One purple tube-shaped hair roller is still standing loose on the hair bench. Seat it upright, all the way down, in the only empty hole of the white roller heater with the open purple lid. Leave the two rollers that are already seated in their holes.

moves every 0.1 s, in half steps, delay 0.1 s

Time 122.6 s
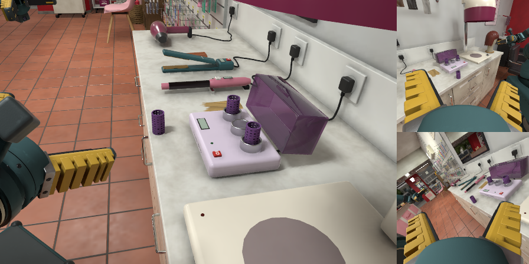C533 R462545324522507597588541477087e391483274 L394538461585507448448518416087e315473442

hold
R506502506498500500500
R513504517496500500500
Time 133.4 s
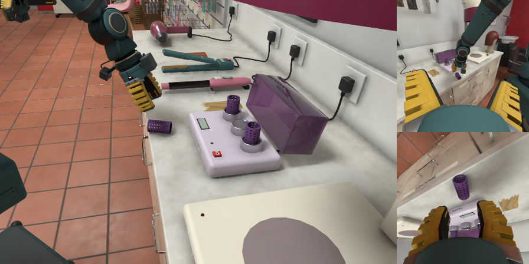C533 R473587424546588494513500599048e399481403 L394538461585507448448518416087e315473442

R498518502
R500506500
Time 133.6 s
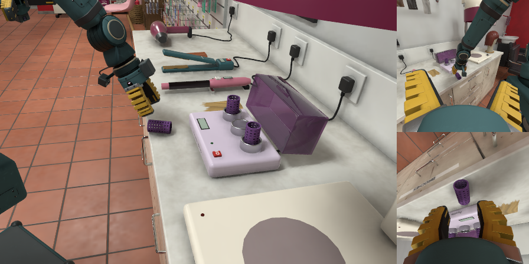C533 R472589424547588494512500599048e399482404 L394538461585507448448518416087e315473442

hold
hold
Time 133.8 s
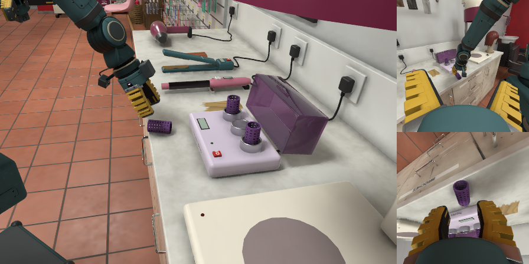C533 R472589424547588494512500599048e399482405 L394538461585507448448518416087e315473442

R500508500
R502518500
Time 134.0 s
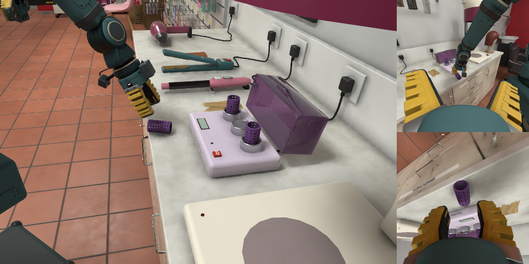C533 R472590424547588494513500599048e399482405 L394538461585507448448518416087e315473442

R504536500
R506548502
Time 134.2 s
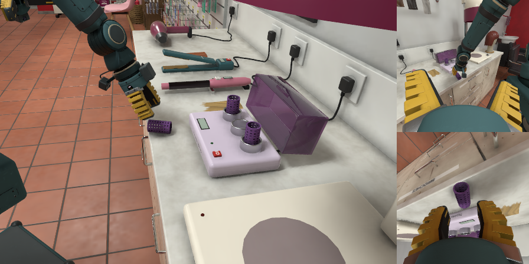C533 R473593424547588494513500599048e400485407 L394538461585507448448518416087e315473442

R504552502
R504546500
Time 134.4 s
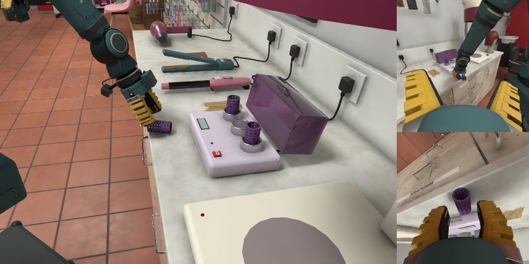C533 R473597424547588494513500599048e401486409 L394538461585507448448518416087e315473442

R504532500
R502522500
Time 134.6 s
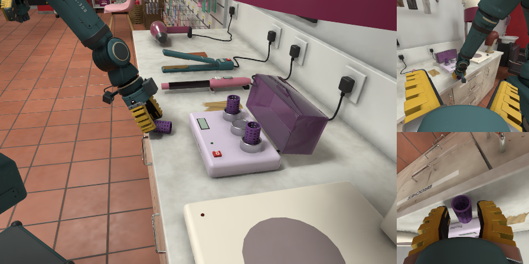C533 R474601424547588494513500599048e402490412 L394538461585507448448518416087e315473442

hold
R500504500
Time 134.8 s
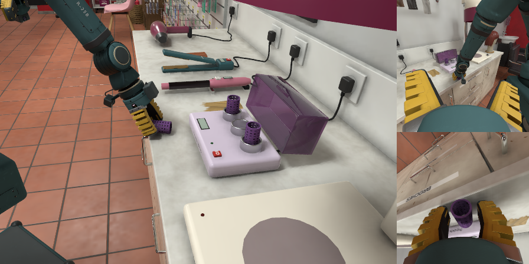C533 R474603424547588494513500599048e403492413 L394538461585507448448518416087e315473442

hold
R500500500500500500478
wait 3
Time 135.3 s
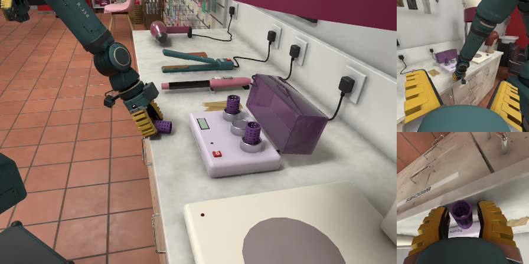C533 R474604424547588494513500599048e404492413 L394538461585507448448518416087e315473442

hold
hold
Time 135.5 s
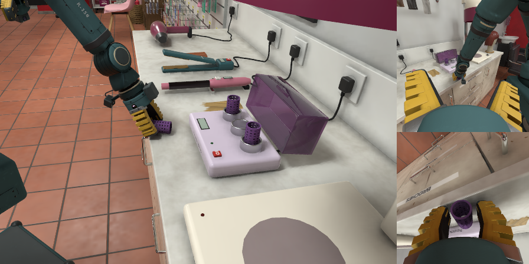C533 R474604424547588494513500599039e404492413 L394538461585507448448518416087e315473442

hold
hold
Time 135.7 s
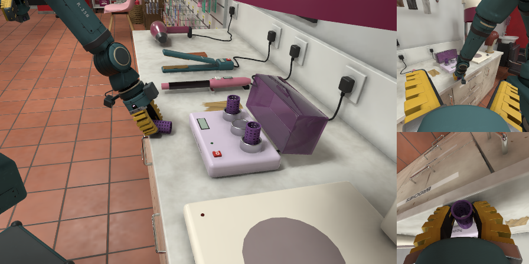C533 R474604424547588494513500599032e404492413 L394538461585507448448518416087e315473442

R500500500500500500495
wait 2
R504488496
R510474495502502500500
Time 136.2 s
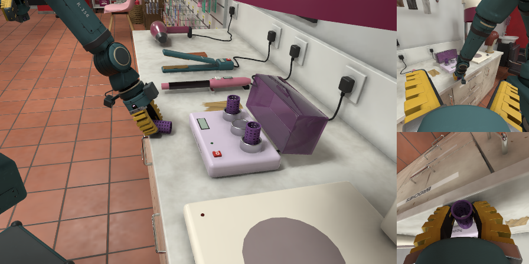C533 R474603424547588494513500599032e404491413 L394538461585507448448518416087e315473442

R518462495506506502500
R524458496512512503500
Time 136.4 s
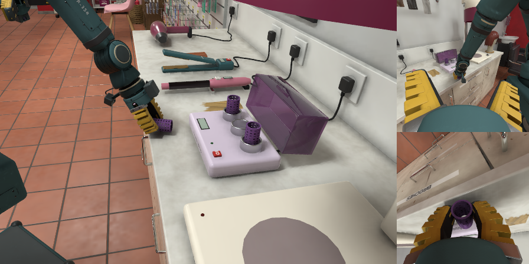C533 R475600423547588494514499599032e405488410 L394538461585507448448518416087e315473442

R528460498520520503500
R524468498526524504500
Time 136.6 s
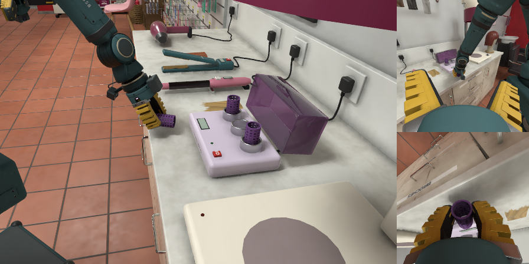C533 R478596423545589497519494598032e408484406 L394538461585507448448518416087e315473442

R522474497528526504500
R522476497528528504500
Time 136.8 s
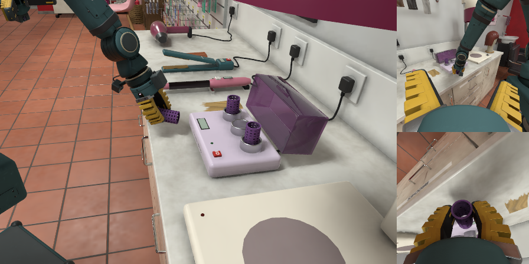C533 R480593423544590500525488596032e410483404 L394538461585507448448518416087e315473442

R522478497528528504500
R522480497530528504500
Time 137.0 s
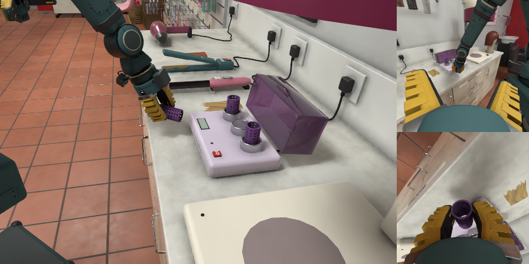C533 R482591422543590504535479591032e413480401 L394538461585507448448518416087e315473442

R522480497530528504500
R520482497528528506500
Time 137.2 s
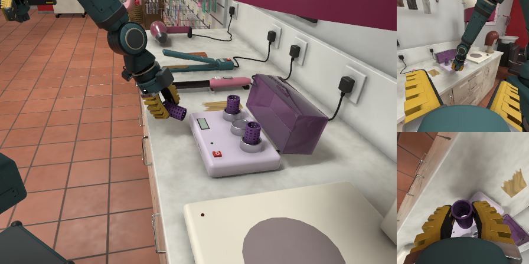C533 R485588422543590511546468582032e419476394 L394538461585507448448518416087e315473442

R520484497528528506500
R522486497528526504500
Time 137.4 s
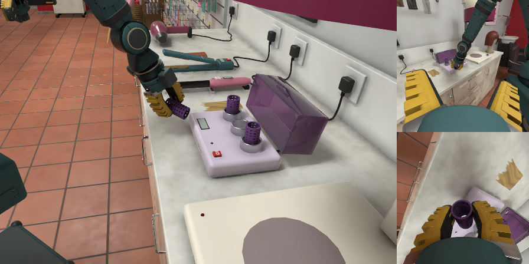C533 R486587422542589514553463576032e421475392 L394538461585507448448518416087e315473442

R522486497530528504500
R520486497530528504500
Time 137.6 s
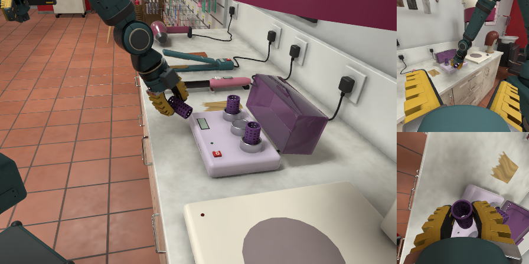C533 R489585422543588519561456566032e425473388 L394538461585507448448518416087e315473442

R520486495530528504500
R520488495528526504500
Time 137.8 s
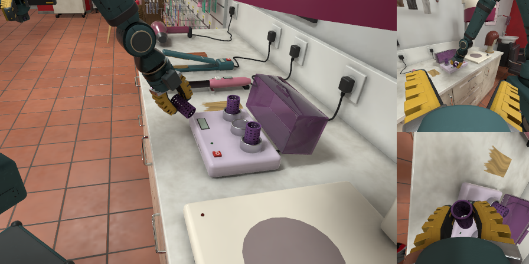C533 R491584421544587524568451555032e429472384 L394538461585507448448518416087e315473442

R520490495528526504500
R520490495530526504500
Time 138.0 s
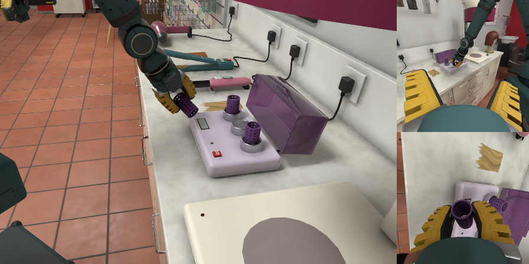C533 R493583421545585528573447542032e433471379 L394538461585507448448518416087e315473442

R520490495530528506500
R522488495530528506500
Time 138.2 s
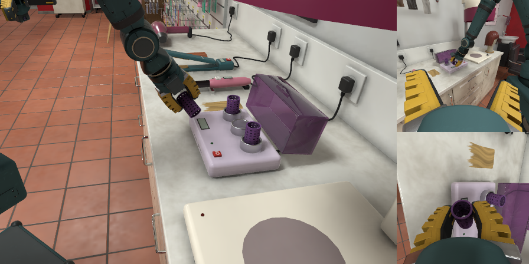C533 R495582420547582533577444530032e438471374 L394538461585507448448518416087e315473442

R522490495528528504500
R522490495528528504500
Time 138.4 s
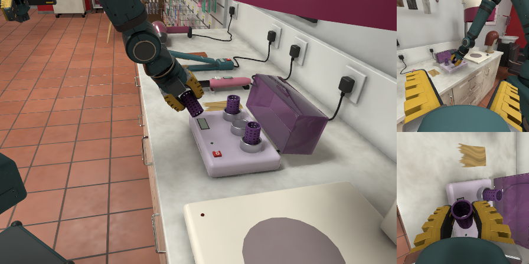C533 R497581420549579536581443515032e442471369 L394538461585507448448518416087e315473442

R520492495528526504500
R522490495530526504500
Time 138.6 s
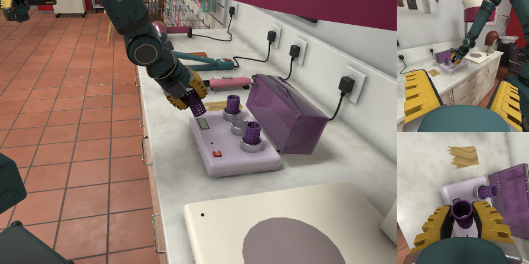C533 R500580419552575539583444498032e446472364 L394538461585507448448518416087e315473442

R522492493530528504500
R522492493528528506500e517506485
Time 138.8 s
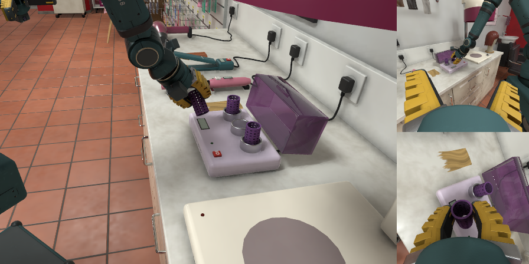C533 R502579419555573542583445487032e448472362 L394538461585507448448518416087e315473442

R520492493528528506500
R522492493528528504500
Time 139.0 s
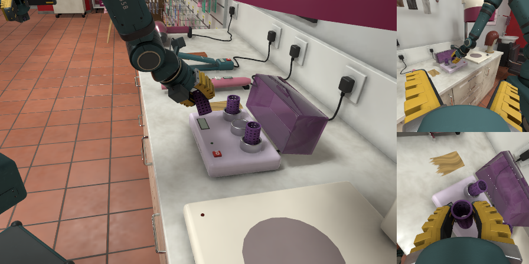C533 R505578418558569543581450470032e450473359 L394538461585507448448518416087e315473442

R522494493530528504500
R524494494530526504500
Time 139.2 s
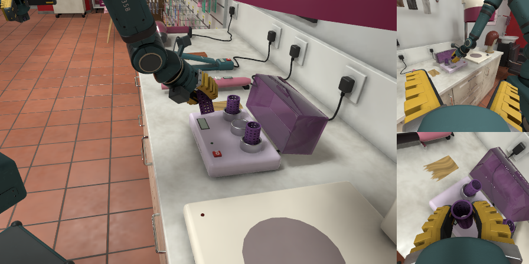C533 R507577417561566544579453460032e451473359 L394538461585507448448518416087e315473442

R524494494528526504500
R525494492528528504500
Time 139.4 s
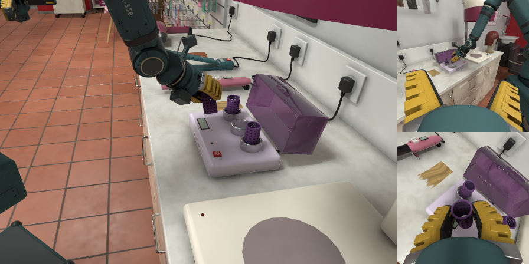C533 R509577417564562545575460448032e453475357 L394538461585507448448518416087e315473442

R527496492528528504500
R529496492530528504500
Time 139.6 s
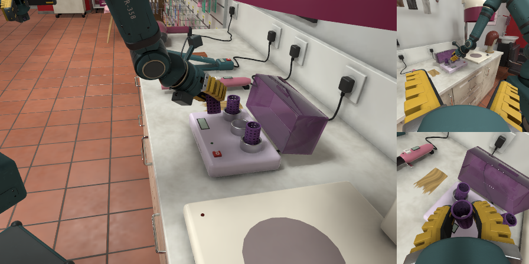C533 R512576416568559544570466437032e455476357 L394538461585507448448518416087e315473442

R529496492528528504500
R531496490528528504500
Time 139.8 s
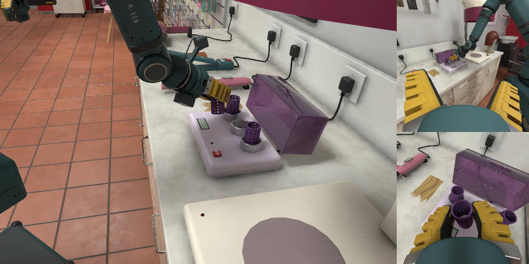C533 R514576415571555543564474428032e456477356 L394538461585507448448518416087e315473442

R531496490528528504500
R535498490528528506500
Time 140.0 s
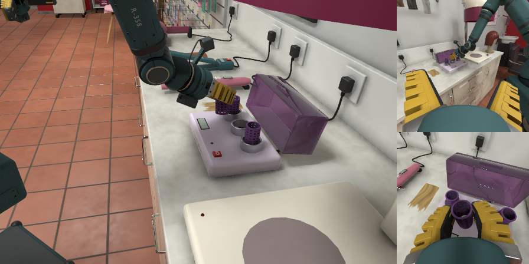C533 R518575414576551541554485417032e459479356 L394538461585507448448518416087e315473442

R543502489524522504500
R547506489516514501500
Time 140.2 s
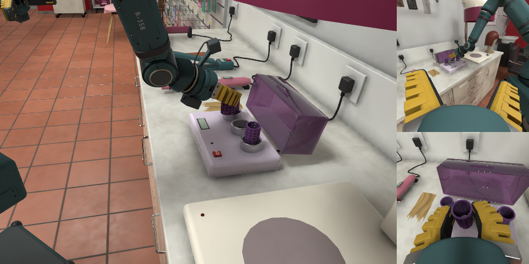C533 R521575413578549538548493412032e459479356 L394538461585507448448518416087e315473442

R543510489508508501500
R530512494
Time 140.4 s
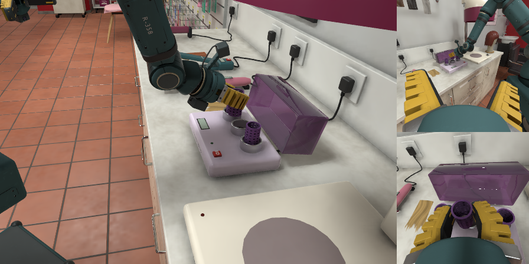C533 R526575412580547537543498410032e462481356 L394538461585507448448518416087e315473442

R516508497
R506504498500500500500
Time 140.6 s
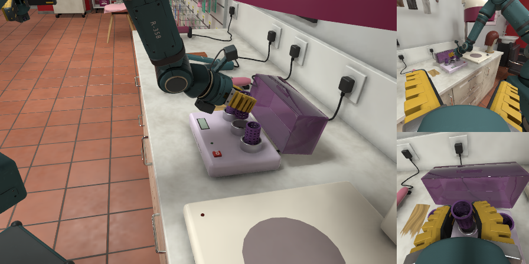C533 R530577411580547537542500409032e464483356 L394538461585507448448518416087e315473442

hold
hold
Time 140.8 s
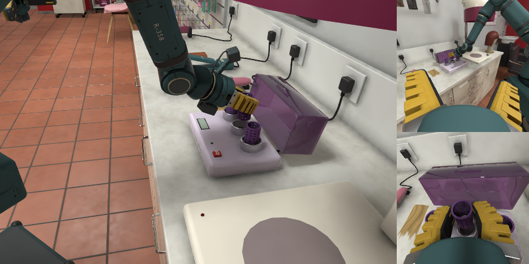C533 R530577411580547537542500409032e464483356 L394538461585507448448518416087e315473442

R496512498
R494526496
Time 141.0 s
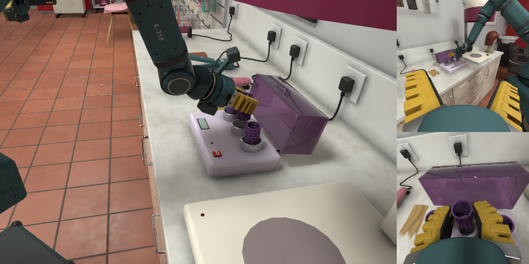C533 R530577411581547537541500409032e464484356 L394538461585507448448518416087e315473442

R496536496
R498538500
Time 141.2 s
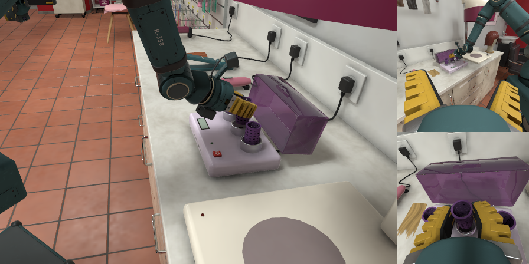C533 R530582410580547537542500409032e466486357 L394538461585507448448518416087e315473442

R498536500
R500530500
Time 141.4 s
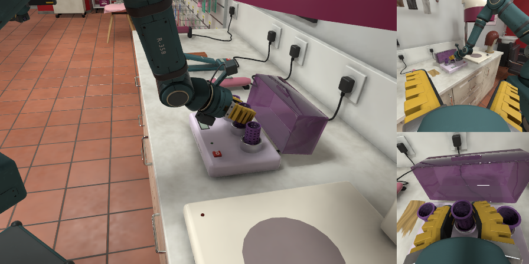C533 R529586410581547536541500409032e468489358 L394538461585507448448518416087e315473442

R500518500
hold
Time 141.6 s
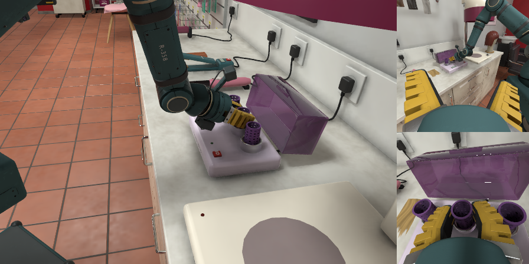C533 R530587410581546537542500409032e469490359 L394538461585507448448518416087e315473442

R500506498500500502500
hold
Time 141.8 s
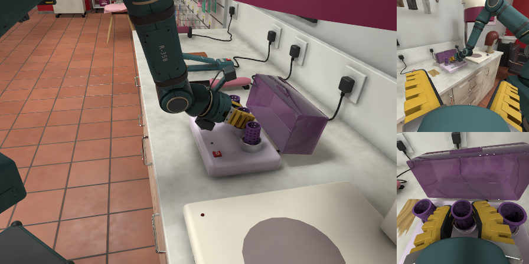C533 R530587410581546537542499409032e469490359 L394538461585507448448518416087e315473442

hold
R500504498
R500500500500500502510
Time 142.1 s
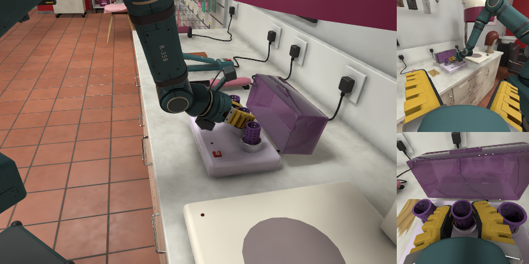C533 R530587410581546537542500409032e469490359 L394538461585507448448518416087e315473442

R500500500500500502507
hold
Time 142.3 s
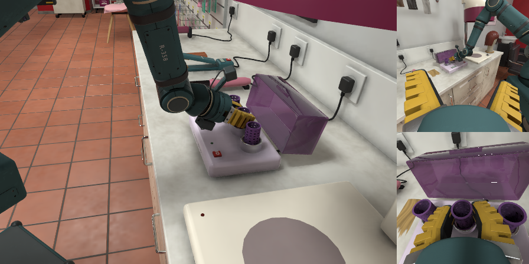C533 R530587410580547537542500409032e469490358 L394538461585507448448518416087e315473442

hold
R500498498
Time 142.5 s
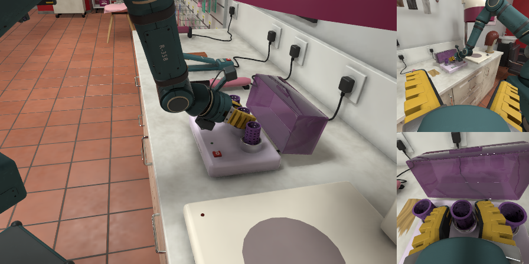C533 R530587410580547537542500409041e469490359 L394538461585507448448518416087e315473442

R494492496
R488482493
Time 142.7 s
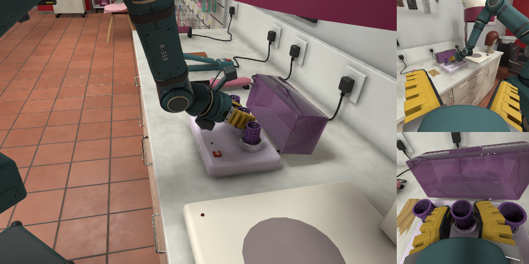C533 R530587410580547537542500409040e469490358 L394538461585507448448518416087e315473442

R477464491
R467448486500500502510
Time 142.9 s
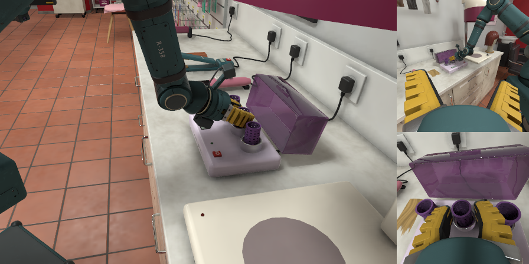C533 R528585409580547537542500409040e468488357 L394538461585507448448518416087e315473442

R457432481498500506500
R451424477495500510540
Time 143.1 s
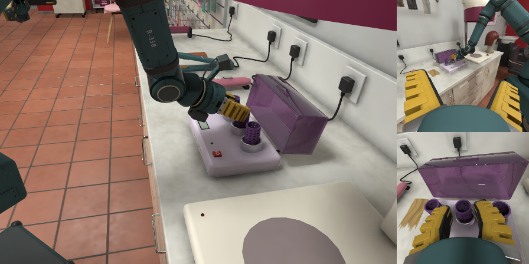C533 R524579408580548537542500409040e464484355 L394538461585507448448518416087e315473442

R453426479493500510540
R459438481495500510540
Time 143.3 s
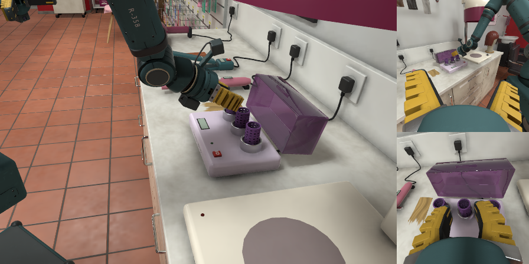C533 R519571405578551536542500409048e458477350 L394538461585507448448518416087e315473442

R473458488498500508527
R484472493
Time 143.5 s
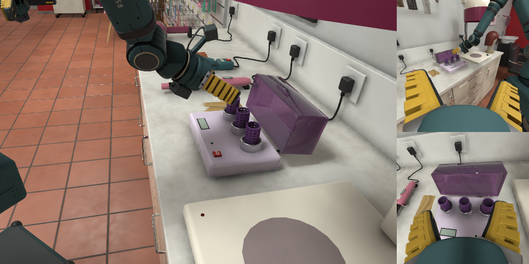C533 R514564403576555535542500409086e449470344 L394538461585507448448518416087e315473442

R492488496498500502500
hold
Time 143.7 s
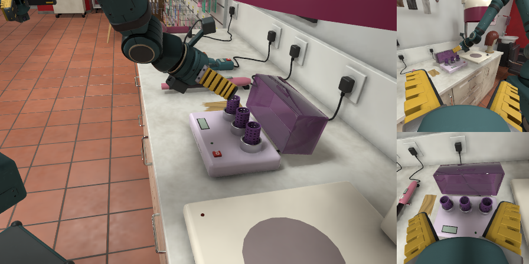C533 R513562403576555535542500409087e447469343 L394538461585507448448518416087e315473442

hold
hold
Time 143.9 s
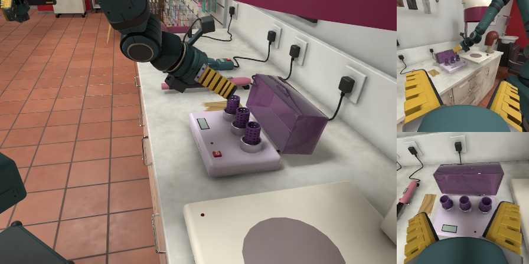C533 R513562403576555535542500409087e447469343 L394538461585507448448518416087e315473442

hold
hold
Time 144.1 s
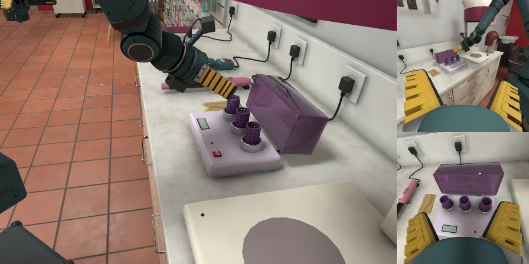C533 R513562403576555535542500409087e447469343 L394538461585507448448518416087e315473442

hold
hold
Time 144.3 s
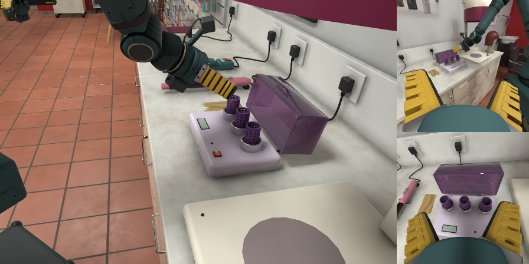C533 R513562403576555535542500409087e447469343 L394538461585507448448518416087e315473442

hold
hold
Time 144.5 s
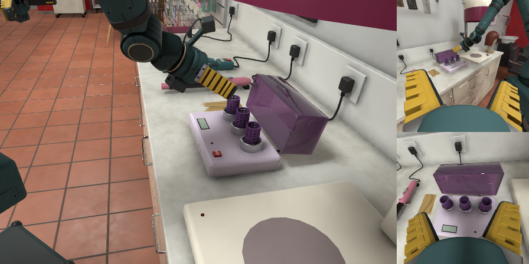C533 R513562403576555535542500409087e447469343 L394538461585507448448518416087e315473442

done
